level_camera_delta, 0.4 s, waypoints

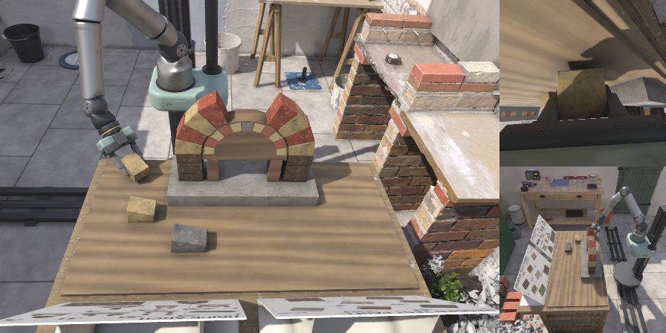R -318 807 792, 56 67 -49, 67 0 75, 56. Base. Camera 858, 5 70 71, 100 -7 0

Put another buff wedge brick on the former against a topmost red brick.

R506399519501495513490 B500500500
